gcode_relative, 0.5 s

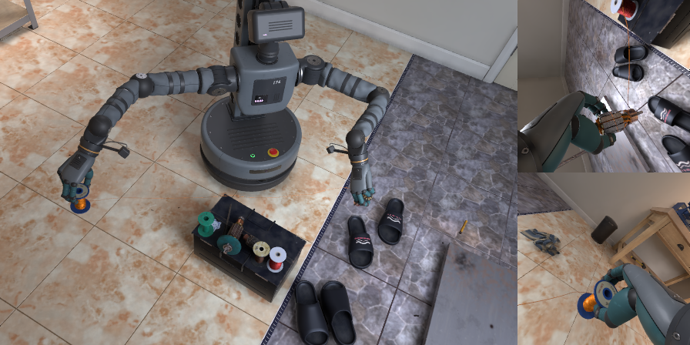R 408 -684 477, 8 -18 -98, 71 -68 19, 28, tips 15 25 123, 24 70 125, 7 65 125, -10 43 55, -22 42 50. L 546 246 378, 22 60 -77, -79 57 22, 34, tips 17 -22 125, 23 -73 125, 6 -69 125, -10 -43 56, -22 -42 51. Camera 1254 -508 1595, -57 26 -78, 29 95 11

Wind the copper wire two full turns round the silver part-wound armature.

T1 G91 G1 X13.7 Y-16.5 Z-20.9 A-1.6 B-2.8 C-0.3 S13.0
T2 G91 G1 X-39.2 Y-16.9 Z0.5 A-6.0 B8.6 C-14.0 S19.8
